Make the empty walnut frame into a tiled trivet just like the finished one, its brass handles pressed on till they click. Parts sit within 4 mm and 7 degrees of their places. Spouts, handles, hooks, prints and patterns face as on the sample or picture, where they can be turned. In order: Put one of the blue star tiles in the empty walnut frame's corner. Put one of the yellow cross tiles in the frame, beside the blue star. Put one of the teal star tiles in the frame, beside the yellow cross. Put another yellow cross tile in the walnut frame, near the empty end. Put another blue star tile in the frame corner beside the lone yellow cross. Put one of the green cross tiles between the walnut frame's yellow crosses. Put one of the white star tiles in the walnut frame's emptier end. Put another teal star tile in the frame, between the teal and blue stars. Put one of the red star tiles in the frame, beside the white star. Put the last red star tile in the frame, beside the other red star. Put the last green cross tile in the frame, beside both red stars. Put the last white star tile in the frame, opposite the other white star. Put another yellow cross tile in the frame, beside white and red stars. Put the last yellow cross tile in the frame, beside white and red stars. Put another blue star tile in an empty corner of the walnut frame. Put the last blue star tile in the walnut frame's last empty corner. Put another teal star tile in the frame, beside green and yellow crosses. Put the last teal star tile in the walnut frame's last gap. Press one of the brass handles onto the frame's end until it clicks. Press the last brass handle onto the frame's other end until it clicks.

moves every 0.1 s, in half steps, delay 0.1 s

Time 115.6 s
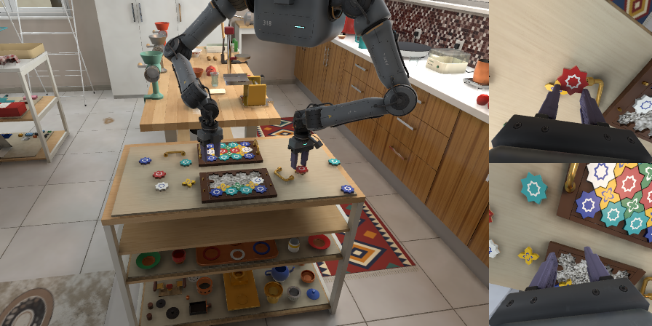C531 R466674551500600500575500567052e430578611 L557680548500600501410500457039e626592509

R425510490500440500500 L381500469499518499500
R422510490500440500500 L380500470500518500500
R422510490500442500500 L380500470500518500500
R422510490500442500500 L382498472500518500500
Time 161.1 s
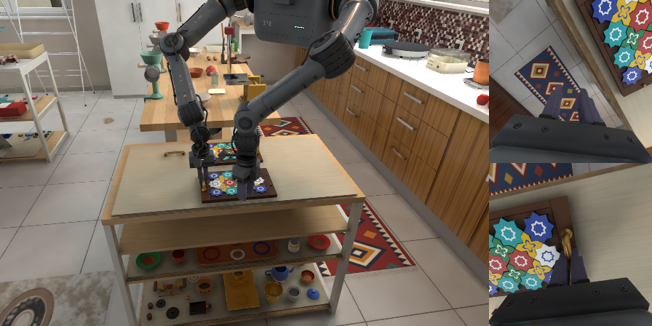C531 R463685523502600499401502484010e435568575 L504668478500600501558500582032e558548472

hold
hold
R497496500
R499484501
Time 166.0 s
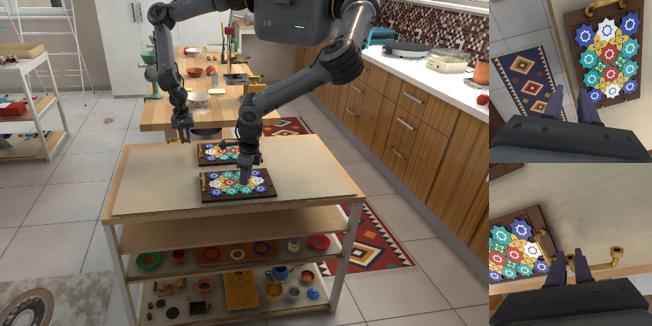C531 R438672586509599509400509497019e413548628 L503664499492599510521492597029e565552471

R563488482532542475500 L493482584516446507500
R562490481532542475500e506522440 L494484579516446507500
R560488480529542475500 L494484577514446508500
R559488478529542475500 L495484575514446508500
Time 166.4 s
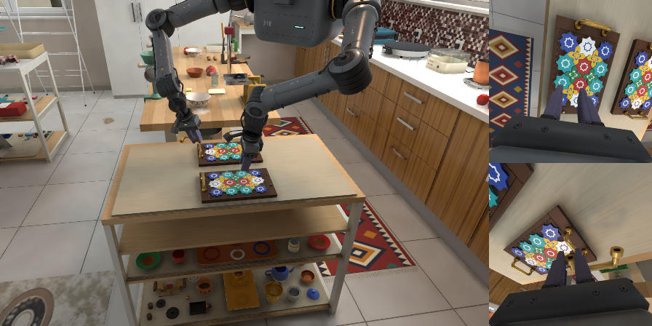C531 R452669581533591524408524532019e414552616 L502660517482597515481481596029e572558472

R557488480530542476500 L493482575514446508500e517532514
R557488480530542476500 L494484574514446508500
R557488477529542475500 L494484574514446508500
R557488477529542475500 L494484577516446507500
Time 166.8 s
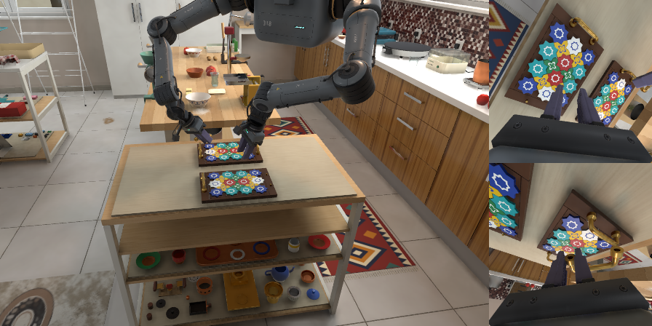C531 R465666577557577529429528565019e417558608 L501657533469594515446469578029e576566474

R556486475529542475500 L494482577516446507500
R554486474527542476500 L494482577514446508500
R557486474527542476500 L494482579514448508500
R558486473529542475500 L494480582514448508500
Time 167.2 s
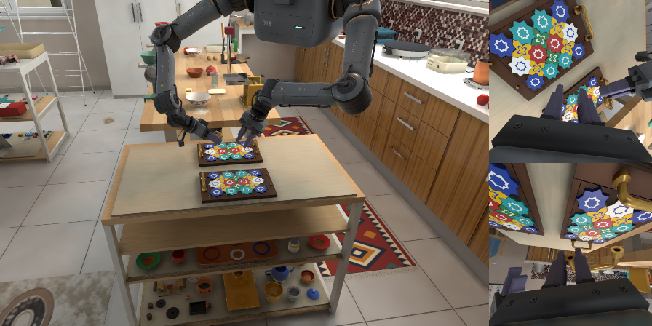C531 R477663571578559521459522589019e421565606 L500653550459590511421459546029e579577482

R558486470529542475500 L494480579513448507500
R558486470527540476500 L496482578513452507500
R549488474523534481500 L497486565510460507500
R535492480515524487500 L499490545506474505500
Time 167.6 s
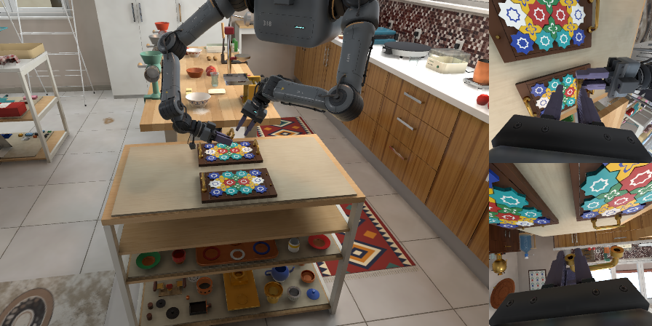C531 R490660564592540506491506599019e426573609 L499649567452587503413452510029e578588494

R518494487510514493500 L498494523503486503500
R507496493 L499496507
hold
L500500500
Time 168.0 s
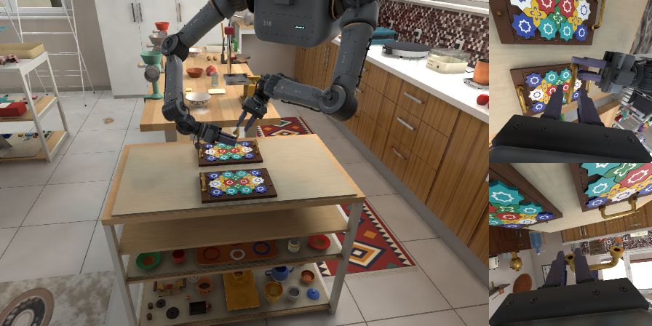C531 R494659562594535499501500600019e428576612 L499647572450587500413450500029e575590498

hold
L494506500
L489514500
L484520499500498500500
L483524501
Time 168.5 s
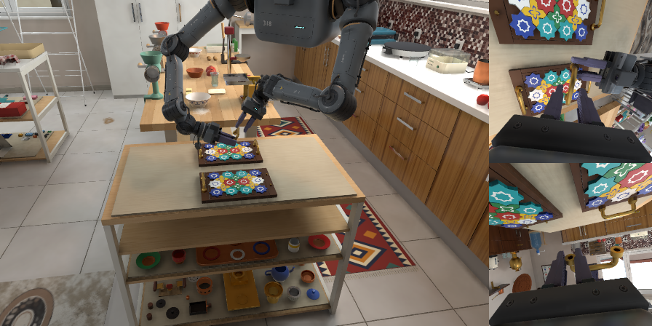C531 R494659562594535500500500600019e428576612 L498649572450587500413450500029e574590498

L484526499
L487524499
R500500500 L490516499
L494510500
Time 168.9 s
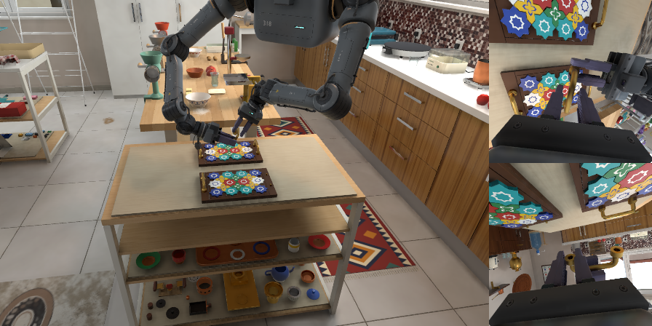C531 R494659562594535500500500600019e428576612 L494654572450587500413450500029e570589498

L497506500500500500471
hold
hold
hold
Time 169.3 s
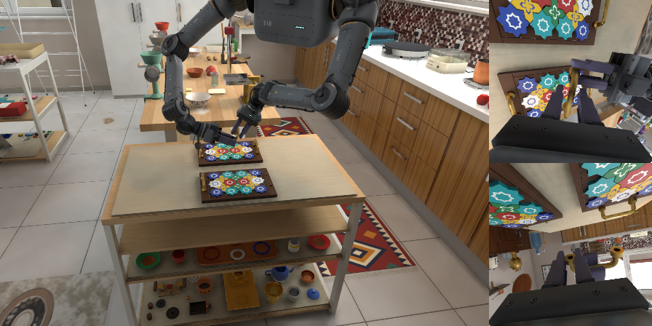C531 R494659562594535500500500600019e428576612 L493656572450587500413450500029e569589499

hold
hold
hold
hold
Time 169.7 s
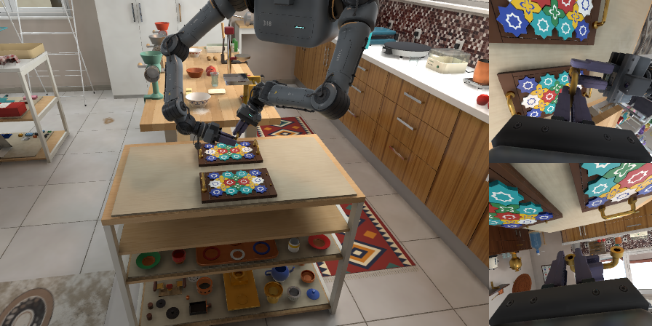C531 R494659562594535500500500600019e428576612 L493656572450587500413450500009e569589499

R500500500500500500513
hold
hold
hold
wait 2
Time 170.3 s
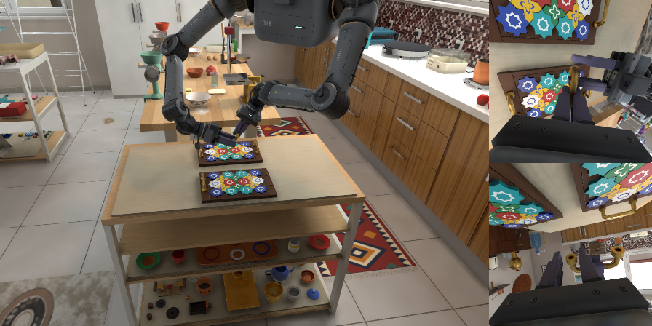C531 R494659562594535500500500600032e428576612 L493656572450587500413450500009e569589499

R493498502
R479492502
R455486507500500503500 L507502493500500497500
R430482511500500511500 L515506484500498494500
R429490526500500527500 L533512465501496487500
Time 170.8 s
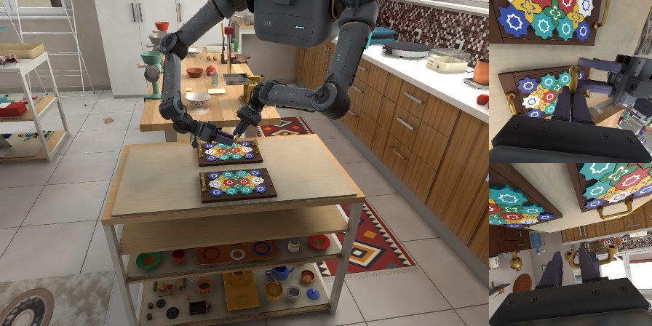C531 R489658563593536499501500600032e426574613 L494656571451587500413451500009e570589499

R448506541499500542500 L552520442502494477500e587530515
R468520552500500552500 L574528424503490467500e605540537
R475524553500500555500 L585532409504488463500e595540556
R475524550500500555500 L587532404503488462500e569534559
